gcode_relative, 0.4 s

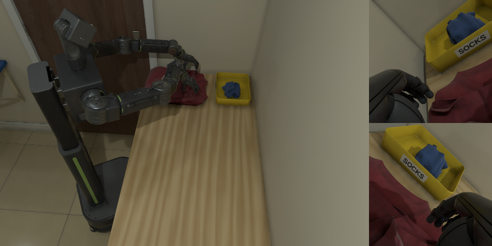R 623 54 92, -5 6 -100, 90 -42 -7, 55, tips 13 7 105, 18 73 106, 3 76 105, -10 75 102, -23 74 92. L 711 229 92, 7 -4 -100, -97 23 -7, 61, tips 13 -3 105, 18 -77 106, 3 -77 105, -11 -77 102, -23 -78 90. Base. Camera 67 -1091 1265, 27 59 -76, 91 -41 1

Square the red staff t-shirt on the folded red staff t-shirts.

T1 G91 G1 X6.8 Y25.8 Z3.6 A1.5 B-4.0 C8.7 S63.3
T1 M100 (middle) -1.0 0.7 0.0
T2 G91 G1 X-22.1 Y-6.3 Z2.6 A-3.3 B1.1 C-3.0 S63.5
